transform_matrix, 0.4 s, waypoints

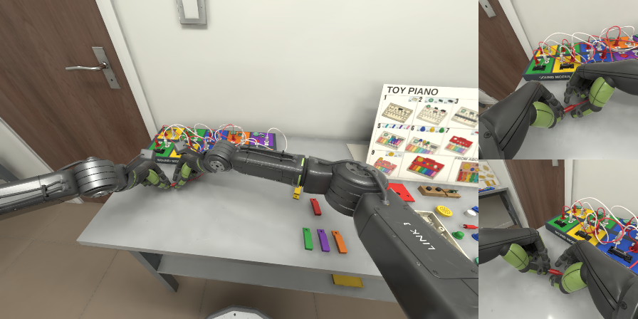R 471 252 19, -32 54 -78, 88 48 -3, 10, tips 15 30 124, 16 66 126, 6 44 74, -10 40 66, -22 39 60. L 456 279 19, 16 -38 -91, -91 -41 1, 0, tips 15 -42 124, 17 -53 126, 7 -44 68, -10 -41 61, -22 -40 55. Base. Head 6 42. Camera 105 11 466, 74 7 -67, 10 -100 0
right matrix: -0.354 0.879 -0.320 0.471 0.694 0.476 0.541 0.252 0.627 -0.030 -0.778 0.019; gripper: 0.010; thumb: 0.015 0.030 0.124; index: 0.016 0.066 0.126; middle: 0.006 0.044 0.074; ring: -0.010 0.040 0.066; little: -0.022 0.039 0.060
left matrix: 0.379 -0.911 0.165 0.456 -0.825 -0.413 -0.385 0.279 0.419 0.010 -0.908 0.019; gripper: 0.000; thumb: 0.015 -0.042 0.124; index: 0.017 -0.053 0.126; middle: 0.007 -0.044 0.068; ring: -0.010 -0.041 0.061; little: -0.022 -0.040 0.055
base: 0.000 0.000 0.000
head: 0.100 0.733

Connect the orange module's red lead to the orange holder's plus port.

right matrix: -0.346 0.885 -0.312 0.471 0.701 0.465 0.541 0.252 0.624 -0.031 -0.781 0.013; index: 0.015 0.065 0.126; ring: -0.010 0.041 0.066; little: -0.021 0.039 0.060
left matrix: 0.368 -0.915 0.165 0.456 -0.831 -0.404 -0.382 0.279 0.416 0.004 -0.909 0.011; thumb: 0.015 -0.047 0.123; index: 0.017 -0.049 0.124; little: -0.021 -0.040 0.055
base: 0.000 0.000 0.001
